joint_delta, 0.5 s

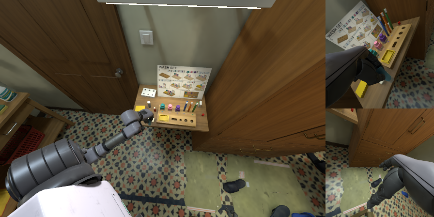R joints -41 21 129 5 -50 17, 267 -328 82, 0 0 -100, 100 0 0, 96, tips 15 -12 123, 26 105 124, 5 106 125, -16 106 122, -40 102 103. L joints -23 22 129 10 -67 19, 358 341 134, 0 -1 -100, -100 -7 0, 7, tips 14 -34 125, 21 -56 126, 5 -56 126, -12 -42 56, -28 -39 51. Torso joints 539. Base. Head 45 60. Camera 206 48 855, 35 36 -87, 71 -70 0

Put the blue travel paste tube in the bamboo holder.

R500499500500500499500t500500500i500500500r500500500 L499501500500500501493t503485495i499509497m500506497r500500501l500500501 B576440500
